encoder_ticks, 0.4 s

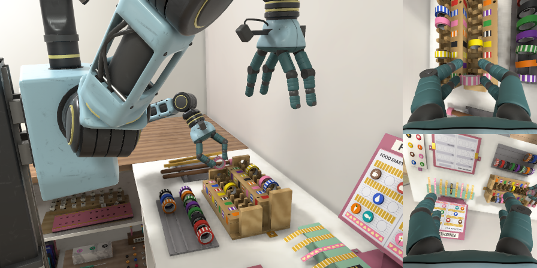R joints -11 133 36 104 -44 95 125, 392 -267 416, 0 0 -100, 0 100 0, 112, tips 19 -66 131, 19 66 131, -19 66 131, -19 -66 131. L joints 30 44 -34 114 70 -74 26, 478 107 135, 24 -56 -80, -90 18 -40, 25, tips 19 21 130, 19 -19 130, -19 -27 131, -19 27 131. Torso joints 709. Base. Camera -15 -735 532, 44 85 -30, 88 -47 -3
1919,3566,2462,3231,1549,3131,3471,112,19,-66,131,19,66,131,-19,66,131,-19,-66,131,2390,2548,1659,3344,2840,1203,2342,25,19,21,130,19,-19,130,-19,-27,131,-19,27,131,709,0,0,2048

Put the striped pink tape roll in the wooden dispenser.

1919,3566,2462,3231,1549,3131,3471,112,19,-66,131,19,66,131,-19,66,131,-19,-66,131,2358,2545,1647,3327,2818,1245,2317,24,19,21,130,19,-20,130,-19,-20,130,-19,21,130,709,0,0,2048
